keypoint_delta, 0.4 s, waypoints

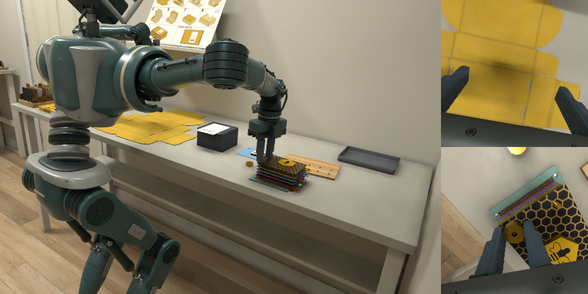R 153 378 927, -1 100 0, 83 0 55, 25. L -261 245 1406, 22 92 31, 81 0 -58, 110. Base. Camera 1251, 2 35 94, 100 -5 0

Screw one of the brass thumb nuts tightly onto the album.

R501500500503499537493500463 L500500500 B500500500
